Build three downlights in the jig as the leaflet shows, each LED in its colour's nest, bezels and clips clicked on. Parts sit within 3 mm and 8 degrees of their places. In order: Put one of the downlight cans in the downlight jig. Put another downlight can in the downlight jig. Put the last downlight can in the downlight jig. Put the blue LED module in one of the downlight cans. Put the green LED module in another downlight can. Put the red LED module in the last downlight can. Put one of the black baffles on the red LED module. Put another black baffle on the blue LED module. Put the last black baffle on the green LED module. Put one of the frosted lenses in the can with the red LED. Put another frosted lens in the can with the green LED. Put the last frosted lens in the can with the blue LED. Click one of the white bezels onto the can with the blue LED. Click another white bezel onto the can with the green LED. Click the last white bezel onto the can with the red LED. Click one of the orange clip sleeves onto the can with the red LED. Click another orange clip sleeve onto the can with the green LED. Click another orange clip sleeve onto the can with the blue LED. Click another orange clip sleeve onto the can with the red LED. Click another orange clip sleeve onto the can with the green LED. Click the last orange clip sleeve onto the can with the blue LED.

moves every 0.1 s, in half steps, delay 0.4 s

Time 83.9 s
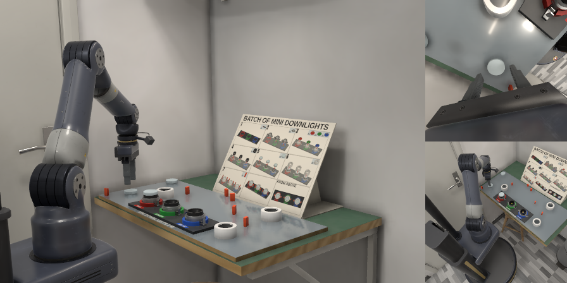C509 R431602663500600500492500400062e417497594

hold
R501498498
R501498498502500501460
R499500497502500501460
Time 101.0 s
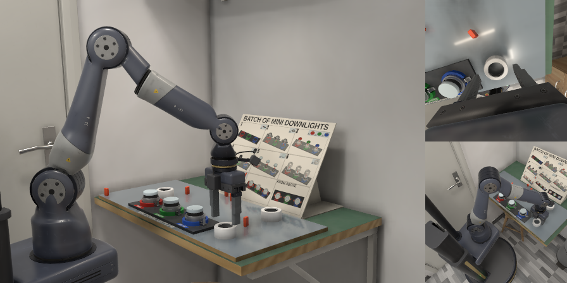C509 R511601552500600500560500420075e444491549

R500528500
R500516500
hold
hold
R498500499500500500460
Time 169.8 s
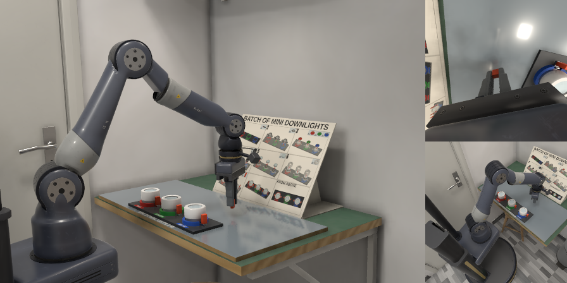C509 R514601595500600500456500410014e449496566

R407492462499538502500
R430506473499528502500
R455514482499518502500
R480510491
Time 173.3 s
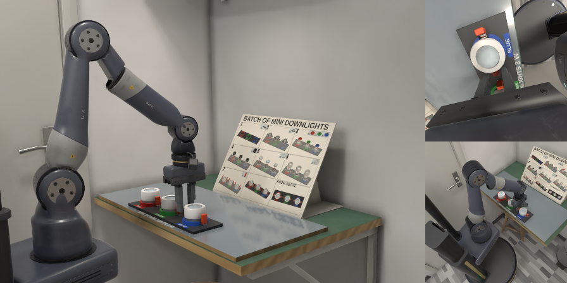C509 R483600583500600500420500440030e426486556

R482420490500500500540
R486446492499500502540
R491474495499500502535
hold
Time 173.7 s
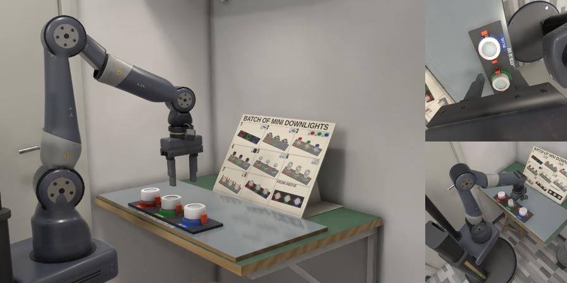C509 R481578582500600501420501440066e412483550

hold
hold
hold
hold
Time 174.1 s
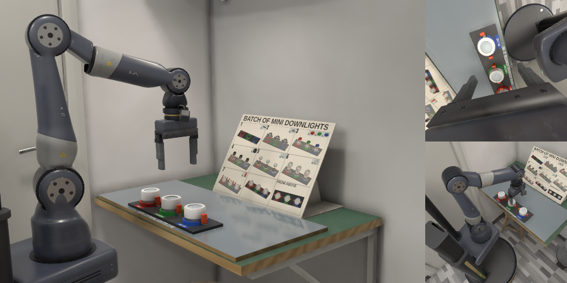C509 R479571581500600500420500439102e407483548

R502500501
hold
hold
hold
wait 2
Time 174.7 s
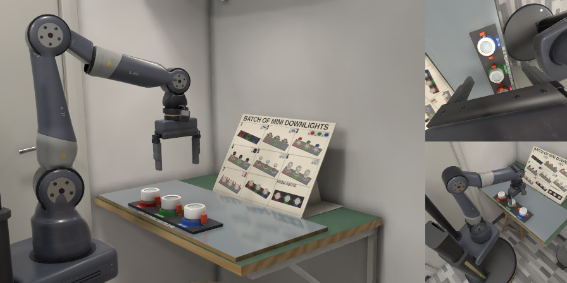C509 R479571581500600500420500440110e408483548

hold
hold
hold
hold
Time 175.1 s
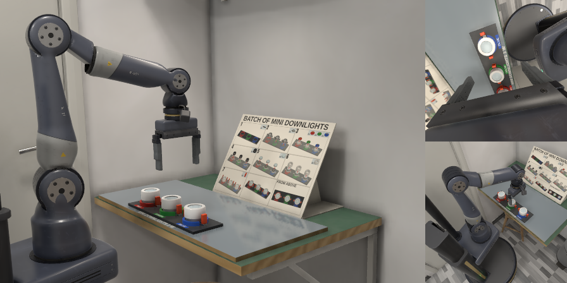C509 R479571581500600500420500439110e408483548

hold
hold
hold
hold
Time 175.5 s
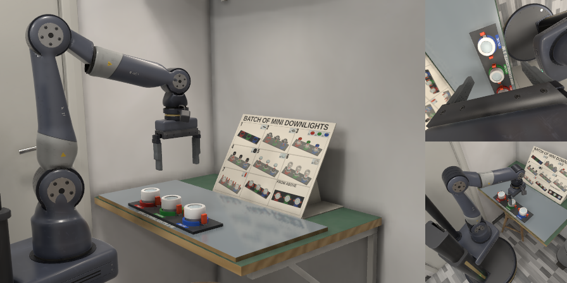C509 R479571581500600500420500439110e408483548

done
